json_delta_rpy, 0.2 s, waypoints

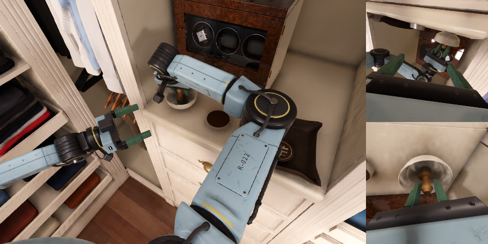R 568 -345 54, 38 -22 -90, 49 87 0, 33. L 441 -195 82, 24 -97 0, 97 24 1, 110. Camera -2 -275 569, 64 -7 -77, -20 -98 -7

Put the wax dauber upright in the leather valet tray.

{"right": {"position": {"x": 0.0, "y": -0.1, "z": 0.0}, "rotation": {"roll": -0.4, "pitch": 0.1, "yaw": -0.8}, "grip": 0.00}, "left": {"position": {"x": 0.2, "y": -0.3, "z": -1.1}, "rotation": {"roll": -0.2, "pitch": 0.2, "yaw": 0.4}}}
